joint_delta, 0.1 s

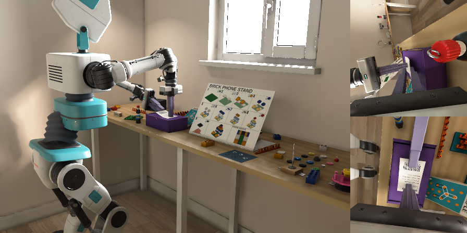R joints 104 7 -116 64 -66 75 139, 554 -50 82, 0 0 -100, 100 2 0, 0. L joints 84 36 -112 69 -2 52 -17, 552 36 94, 2 -94 -34, -1 34 -94, 14. Torso joints 278. Base. Camera -599 -1511 480, 62 76 -21, 78 -63 1

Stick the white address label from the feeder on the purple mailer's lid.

R493498497495499497498500 L501499500497500503502500 B500500500
